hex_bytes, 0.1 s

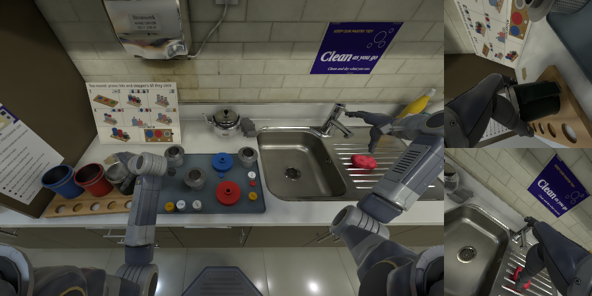R 483 428 428, 0 98 21, -1 -21 98, 96, tips -12 -11 117, 26 138 102, 4 140 113, -16 134 108, -36 121 88. L -378 549 347, -70 67 -23, 33 1 -94, 96, tips 16 14 122, 22 -107 124, 4 -108 125, -13 -109 121, -28 -107 101. Base. Head 0 49. Camera 651, 0 75 66, 100 0 0

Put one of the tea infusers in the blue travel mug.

8008008008008008000008008008008008008008008008008008008008008008007877FE7907F8817808000800800800800800800800800800800800800800800800800800800800800
